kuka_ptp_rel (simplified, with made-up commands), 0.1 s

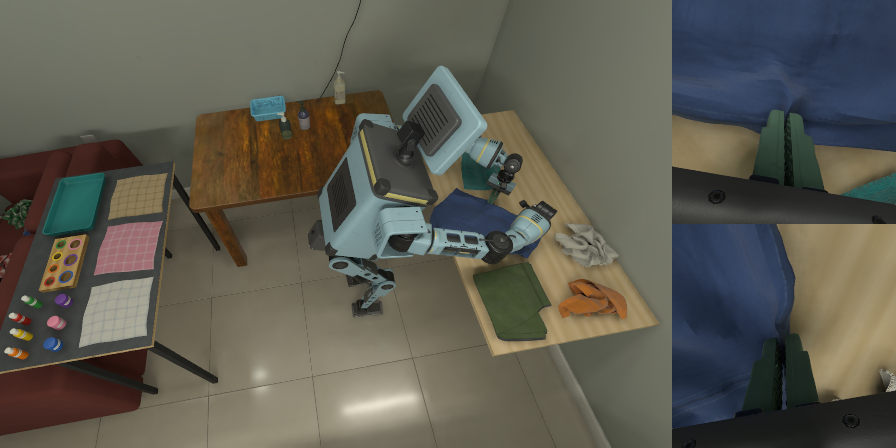R joints 108 18 -89 51 -93 60 -97, 719 -132 847, 30 25 -92, 71 59 39, 5. L joints 105 6 -82 46 -84 89 -98, 594 35 845, -25 -23 -94, -68 74 0, 3. Torso joints 401. Base. Camera -225 -876 2207, 4 55 -83, 99 -14 -4

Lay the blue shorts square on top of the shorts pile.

R: PTP_REL {A1 -0.14, A2 -0.28, A3 0.05, A4 -0.54, A5 0.12, A6 -0.04, A7 -0.31}
R: GRIP(20.5)
L: PTP_REL {A1 -0.09, A2 -0.05, A3 -0.03, A4 -0.19, A5 -0.03, A6 -0.08, A7 -0.17}
L: GRIP(1.6)
